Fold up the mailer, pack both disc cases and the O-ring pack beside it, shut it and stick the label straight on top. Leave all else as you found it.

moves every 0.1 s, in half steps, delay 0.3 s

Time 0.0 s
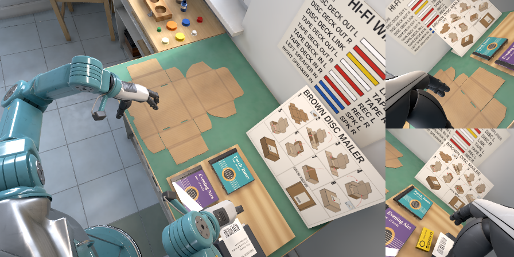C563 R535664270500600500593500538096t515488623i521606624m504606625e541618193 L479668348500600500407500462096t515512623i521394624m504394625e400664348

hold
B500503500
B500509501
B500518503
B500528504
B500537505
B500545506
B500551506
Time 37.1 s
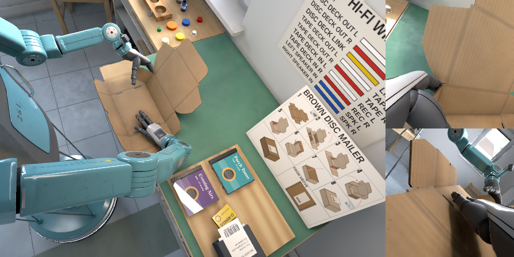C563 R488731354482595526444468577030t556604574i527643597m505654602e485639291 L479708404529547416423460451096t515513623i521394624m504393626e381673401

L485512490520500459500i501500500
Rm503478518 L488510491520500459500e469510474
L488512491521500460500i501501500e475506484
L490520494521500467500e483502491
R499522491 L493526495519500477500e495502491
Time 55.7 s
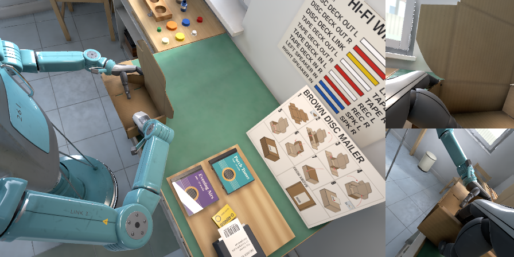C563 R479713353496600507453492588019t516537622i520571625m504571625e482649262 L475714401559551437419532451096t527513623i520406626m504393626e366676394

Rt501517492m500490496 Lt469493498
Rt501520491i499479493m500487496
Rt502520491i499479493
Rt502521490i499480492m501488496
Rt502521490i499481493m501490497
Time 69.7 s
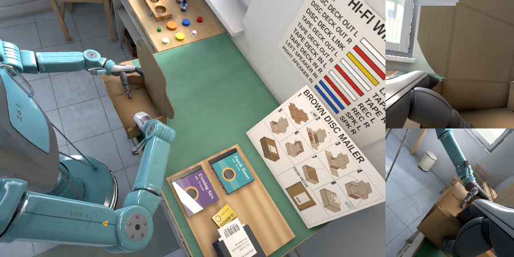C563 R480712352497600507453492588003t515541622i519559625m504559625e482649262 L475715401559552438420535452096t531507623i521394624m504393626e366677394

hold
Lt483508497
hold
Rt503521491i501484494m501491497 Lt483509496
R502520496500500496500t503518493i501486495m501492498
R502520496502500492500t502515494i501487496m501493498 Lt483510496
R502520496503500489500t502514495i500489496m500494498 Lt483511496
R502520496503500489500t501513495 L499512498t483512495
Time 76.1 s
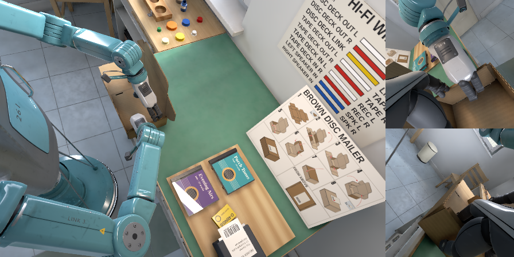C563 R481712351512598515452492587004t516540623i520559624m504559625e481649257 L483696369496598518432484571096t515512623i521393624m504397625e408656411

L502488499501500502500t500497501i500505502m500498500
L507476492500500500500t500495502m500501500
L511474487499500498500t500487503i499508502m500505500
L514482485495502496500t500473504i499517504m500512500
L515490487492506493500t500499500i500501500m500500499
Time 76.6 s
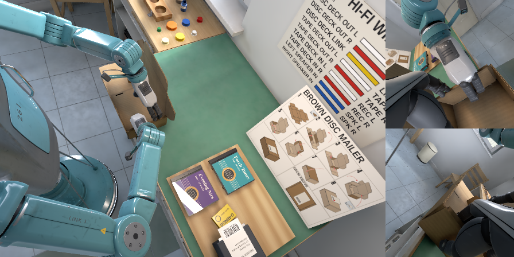C563 R481712352512598515452492587004t516540623i520559624m504559625e481649256 L483694369496598518432485571096t515511623i521396625m504394626e408656411

L514496488489506493500t500505498i500499498m500502499
L513500486489506493500t500503499i500498499m500501500
L514502485488506491500t500505498i500494498m500502500
Rt500511496 L514502485488508491500t500499499i500500499m500505500
R502512496 L514502488488508491500t500499499i500502499m500505500
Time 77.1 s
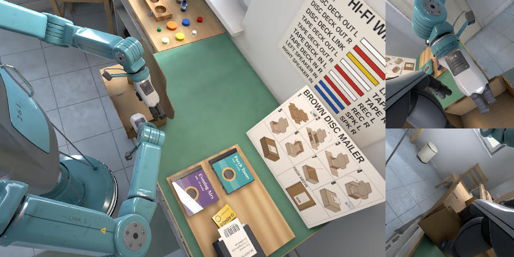C563 R481712352512598515452492587004t516540623i520559624m504559625e481649257 L487691364503599511434494575084t516501625i521404626m504402625e409656410

L514502488488506491500t500496500i500506500m500505500
L514502485488506491500t500496500i500504500m500505500
L514502485489506493500t500495500i500505500m500505500
L515502482491506492500t499495500i500504500m500505500
L515504482492504493500t499495500i500504500m500505500
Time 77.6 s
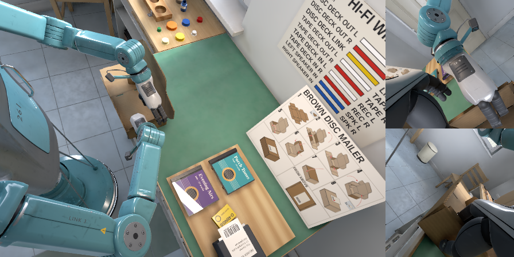C563 R481712352512598515452492587004t515540623i520559624m504559625e481649257 L490691361511599500438507578077t516499624i521406625m504407625e408657409

L515506478495504496500t500496500i500505500m500504500
L517508477t500496500m500505500
L517514477500500500500t500496500i501505500
L512518481i501505500
L506512490t500492500i500505500m500503500
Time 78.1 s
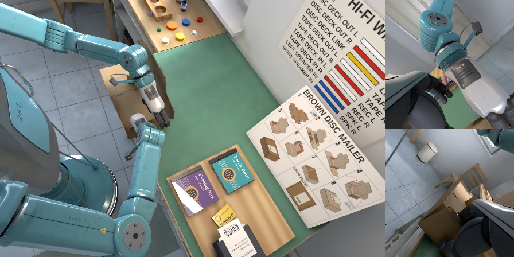C563 R481712352512598515452492587004t515540623i520559624m504559625e481649257 L494692355516598493443515580064t515492624i521413625m504415625e409658406

Lt500499500i500502500m500501500
Lt500494500i500505500m500503500
L503502501t500502500i500499500m500499500
Lt500502500i500499500
hold
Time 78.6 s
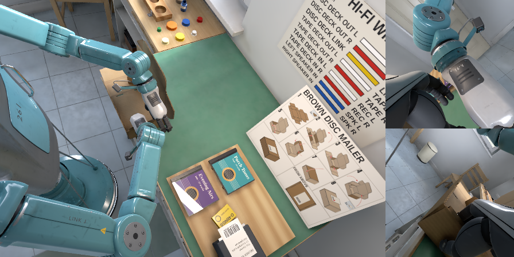C563 R481712352512598515452492587004t515540623i520559624m504560625e481649257 L496694352516598493442515580052t515486624i521419625m504419625e411658402

L499502503
L499506505
L499512505
Ri500493498 L501514502
L502514499
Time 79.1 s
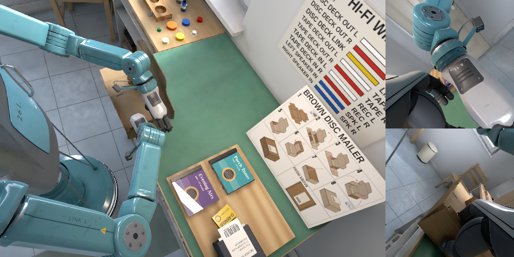C563 R481712352512598515452492587004t515540623i520559624m504560625e481649257 L496695352516598493442515580055t515488624i521418625m504418625e411658403

L502514499
L500516500
L501522502
L501524502
hold
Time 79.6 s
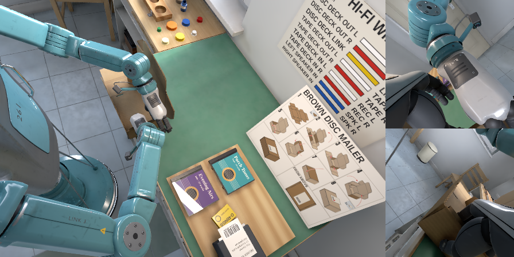C563 R481712352512598515452492587004t515540623i520559625m504560625e481649257 L496697353516598493442515580055t515488624i521418625m504418625e411659402

Lt502500500
Lt502498500
hold
L502498499t502496500
L500490500
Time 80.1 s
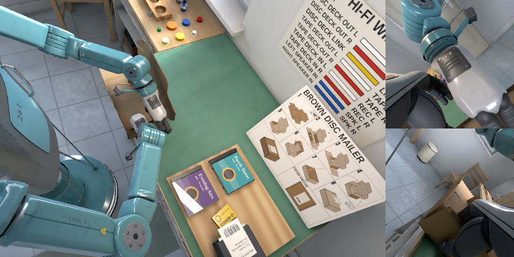C563 R481712352512598515452492587004t515540623i520559625m504560625e481649256 L496700353516599493442515580058t514491624i521418625m504418625e410659402

L499482503t502495500
L501478502504498502500
L503480498507498505500t501495500
L507492492509498508500t500498500
L507502492510496510500t499501500
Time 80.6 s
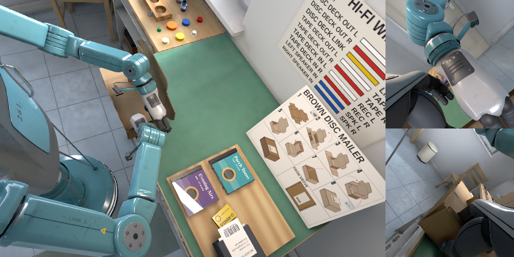C563 R481713352512598515452492587004t515540623i520559625m504560625e481649257 L496697353516599494442514580055t516488624i521418625m504418625e411659403

L505502493508496507500t499502500
hold
L501502502
L501502502
hold
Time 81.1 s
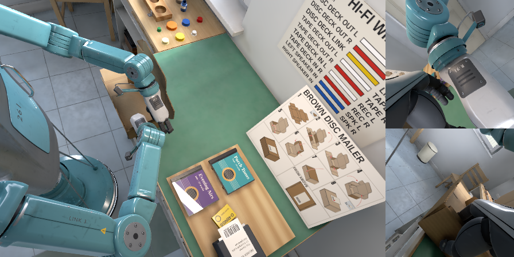C563 R481713352512598515452492587004t515540623i520560625m504560625e481649257 L496696352510600501439505579055t516488624i521418625m504418625e415656400

L502504499
L503508498
L502510496
L501510497
L502510499
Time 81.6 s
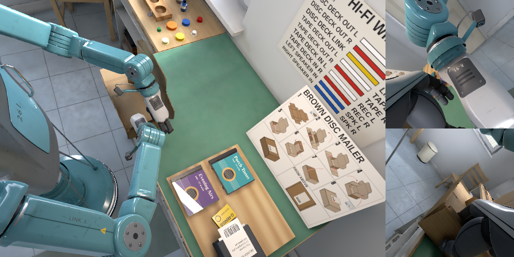C563 R481713352512598515452492587004t515540623i520560625m504560625e481649257 L497696352510600501439505579055t515488624i521418625m504418625e415656400

L501514502
L501514502
L501518502
L499520503
Lt500497501
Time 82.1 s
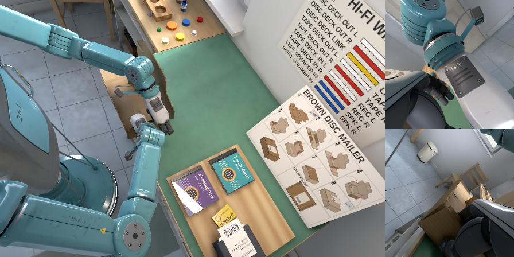C563 R481713352512598515452492587004t515540623i520560625m504560625e481649257 L497697351510599501439505579057t515490624i521418625m504418625e415656400

Rt502511496m501495498 Lt500496501
hold
L500520504
Lt501496500
L500524504
L500528504t501495500
L500532504
L500536504
hold
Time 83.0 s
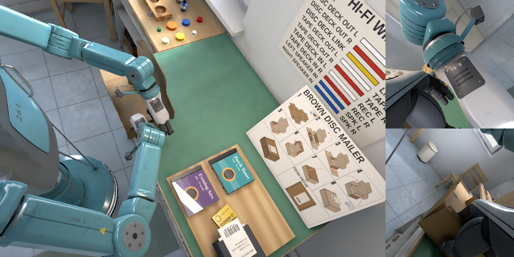C563 R481712352512598515452493587004t516540623i521560625m504560625e481649257 L497697351509600502439504579057t515490624i521418625m504418625e415656399

L499536505t500493501
hold
Lt500492501
hold
Lt500491500
R502508499 L499534505
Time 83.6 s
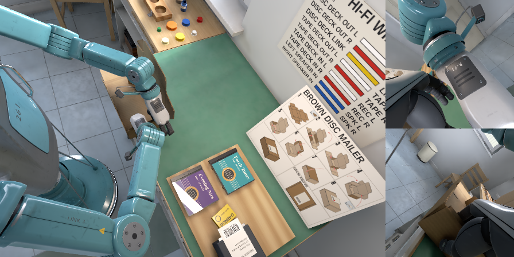C563 R481712352512598515452493587004t516540623i521560625m504560625e481649257 L497697351509600504439503579057t515490625i521418625m504418625e416656399

R502506499t501506498i500496499m500497499
R500506500t500501500i500499500m500499500 L499532505t500491500
R501504502t500499500i500501500m500501500
R501502502t500498500i500502500m500502500 L498530504t500491500
R501500502t500498500i500502500m500502500 Lt500490500
Rt500498500i500503500m500503500
Rt500498500i500502500
Ri500500499
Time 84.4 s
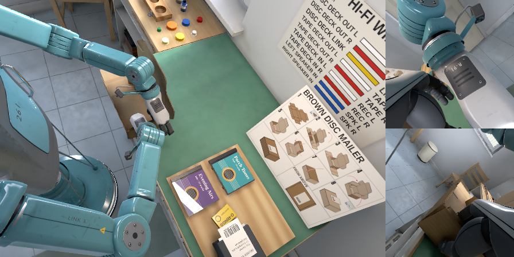C563 R480712352512598514452493587009t515538623i521562625m504562626e481649257 L497697351509600503439503579056t515489624i521418625m504418625e416656399

Ri500499500
Lt500495500
Lt499500500
Rt501503499 Lt499506501
Lt498511502
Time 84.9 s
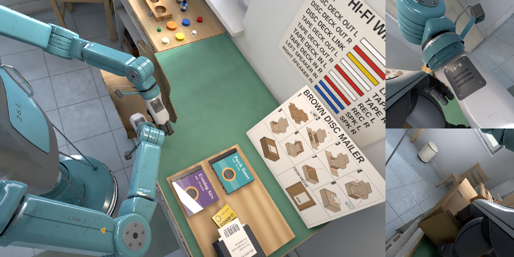C563 R480712352512598514452493587015t515534624i521563625m504564626e481649257 L497697351509600503439504579047t516479624i521418625m504418625e415656399

Rt501505498 Lt497515502
Rt501506498 Lt497518502
Rt500506498 Lt496519502
Rt500506499 Lt496519502
Rt500505499 Lt497516501
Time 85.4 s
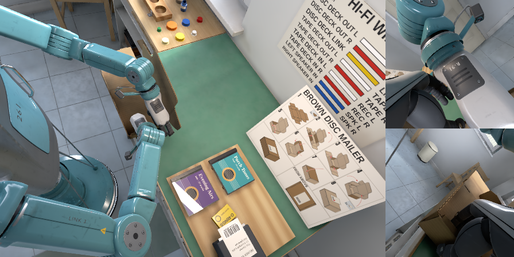C563 R481712351512598514452493587016t516533623i521563625m504564626e481649257 L497698350510599501439505579043t517476623i521418625m504418625e415656399

Rt500501500 Lt499508500
Lt500506500
Rt500498500 L497528511t500504500
Rt500497501 L495524512t501502500
L495522512t502501500
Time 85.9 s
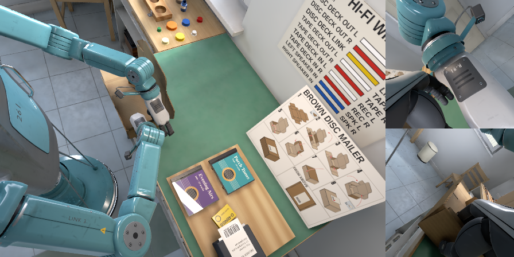C563 R480712352512598514452493587011t516538622i521563625m504564626e481649257 L497697350510600502439504579061t513494624i521418625m504418625e415656399

L495518512t502500501
L494514510t502500501
L496510509t502500501
Ri500499499 L496506509t502501500
Ri500498499 L496500509t502501500
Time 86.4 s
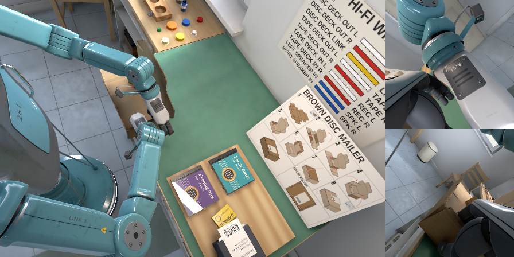C563 R480712352512598514452493587014t515535623i521563625m504564626e481649257 L497697351509600503439504579058t514491625i521418625m504418625e415656400

L493492511
L492482514
Ri500499500 L489474520t500499499
Ri500500501 L484468528t499498499
L466470545495498499500
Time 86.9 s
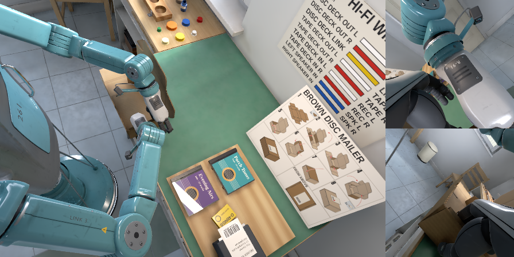C563 R481712352512598514452493587013t515535623i521562625m504564626e481649257 L496696353510600501439505579057t516490625i521418625m504418625e413656402

L447476565488496500500
R501502502498500504500 L436482578484494500500
R501502502494500510500t500501500m500499500 L435484576483492498500
R503500501493502516500t500499500 L428494555482492497500
R504500500491502517500t500497501m500497499 L417504529482490492500
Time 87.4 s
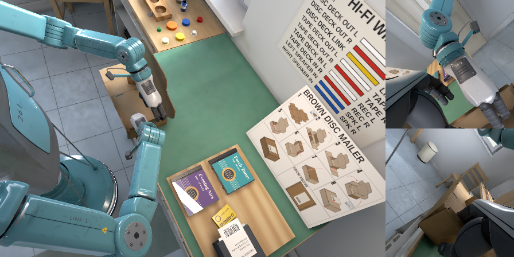C563 R481712352512598514452493587013t515535623i521562625m504564626e481649257 L488689363511599498438509578055t515488624i521418625m504418625e406657411

R504500500492502514500 L410516501482488489500
R503500501493502511500t500499501i501498500 L407526479483486487500
R502500499497500506500 L406530469484486484500
R501500497499500503500t500505499i500496499m500498500 L407530466484486484500e365512478
R501502497t501509497i499493498m500496499 L423532459485488486500
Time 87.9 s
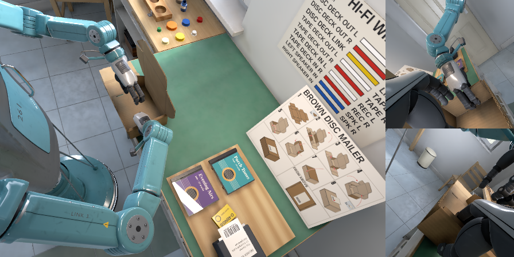C563 R481712352500600508454493588014t515533624i521562626m504562625e482648261 L468688374518597483433525570055t515488624i521418625m504418625e379662422

R501502497t501512496i499492497m500495499 L448540449490490490500
Rt501510497i500493498 L480544442494494494500
L506544441
L520544454
Rt501509497i499493498m500497499 L521542472
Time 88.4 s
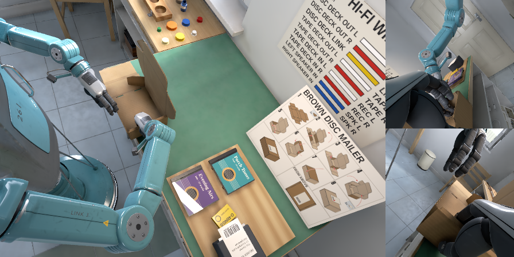C563 R481713351497600506454493589006t516537623i521558625m504559625e482648261 L448696363533591473430542557055t515488624i521418625m504418625e349666415

R500504500 L515530487
R500508500
hold
hold
hold
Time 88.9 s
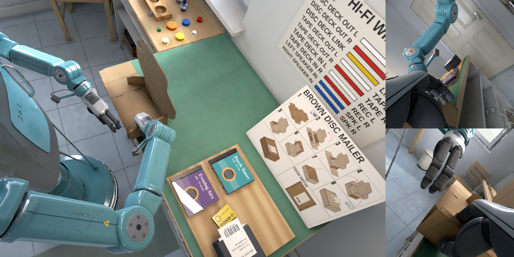C563 R481713351497600506454493589005t516538623i521557625m504558625e482648261 L451707353534590473430544556055t515488624i521418625m504418625e352671406

hold
hold
L498500501
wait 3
L512500497500496500500
L521500497500494500500
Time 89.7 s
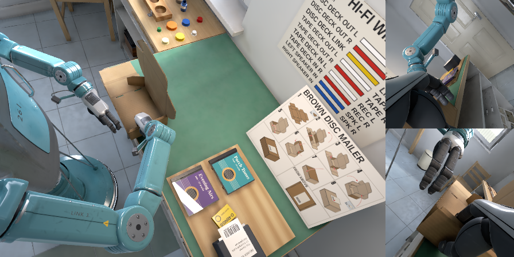C563 R481713351497600506454493589005t516538623i521557625m504558625e482648261 L451707353534590473430544556055t515488624i521418625m504418625e352671406

L520500498
L514500504500498500500
L509500504
L507500505
L509500504
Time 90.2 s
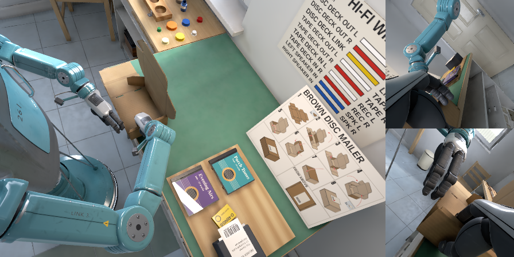C563 R481713351497600506454493589005t516538623i521557625m504558625e482648261 L454707353535590474428544554055t515488624i521418625m504418625e354672404

L510500506
hold
R499508498 Lm499498500
hold
Lm498498500
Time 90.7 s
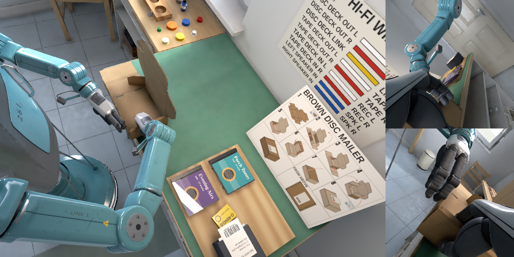C563 R481713352497600507454493589005t515538623i520557625m504558625e482648261 L456707353535590474428544554055t515488624i521418625m505419625e356673404

Rt500509497 Lm498497501
R499508498499500498500
R498508497501500495500
R498508497504500491500
R498510497506500490500
R496510498506500490500 L492490507
R496510498504500491500 L472470516
R498510497504498491500 L465452532501500502500
